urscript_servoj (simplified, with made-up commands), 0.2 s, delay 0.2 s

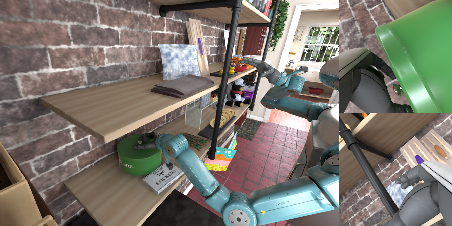R joints 87 31 -45 143 16 -79 135, 395 -21 432, 41 91 8, 81 -40 42, 96, tips 15 -12 123, 21 106 124, 4 106 125. L joints 49 24 -7 82 -144 49 95, 719 352 100, 83 45 -34, -48 88 -1, 37, tips 15 -13 124, 15 -86 125, 7 -44 69. Torso joints 347. Camera 232 778 524, 55 -73 -40, -79 -61 3
right: servoj([1.5164, 0.5396, -0.7823, 2.5012, 0.2759, -1.3710, 2.3536])
right: rq_move(0)
right: set_thumb([0.015, -0.012, 0.123])
right: set_index([0.021, 0.106, 0.124])
right: set_middle([0.004, 0.106, 0.125])
left: servoj([0.8482, 0.4230, -0.1190, 1.4318, -2.5193, 0.8509, 1.6603])
left: rq_move(157)
left: set_thumb([0.015, -0.013, 0.124])
left: set_index([0.015, -0.086, 0.125])
left: set_middle([0.007, -0.044, 0.069])
set_torso([0.347])

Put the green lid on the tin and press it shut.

left: servoj([0.8310, 0.4395, -0.0972, 1.5676, -2.5490, 0.9559, 1.7306])
left: rq_move(149)
left: set_thumb([0.015, -0.010, 0.124])
left: set_index([0.015, -0.085, 0.125])
left: set_middle([0.007, -0.044, 0.073])
